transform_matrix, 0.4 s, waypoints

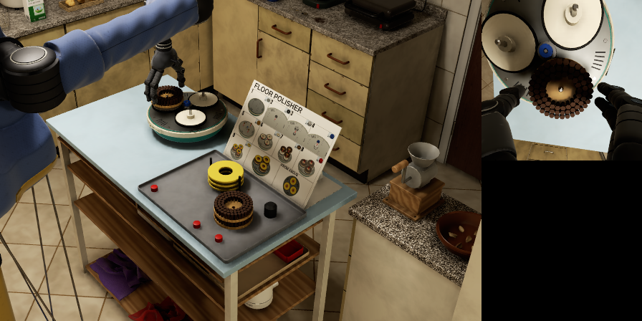R 894 -20 153, 0 0 -100, -98 20 0, 132, tips 0 -79 176, 15 75 179, -15 75 178. Base. Camera -885 -1337 1393, 71 40 -58, 49 -87 1
matrix: -0.205 -0.979 -0.001 0.894 -0.979 0.205 0.004 -0.020 -0.004 0.002 -1.000 0.153; gripper: 0.132; thumb: 0.000 -0.079 0.176; index: 0.015 0.075 0.179; middle: -0.015 0.075 0.178
base: 0.000 0.000 0.000

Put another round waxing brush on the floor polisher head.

matrix: -0.295 -0.955 -0.004 0.865 -0.955 0.295 -0.003 -0.061 0.005 0.003 -1.000 0.178; thumb: 0.000 -0.079 0.177; middle: -0.015 0.076 0.178
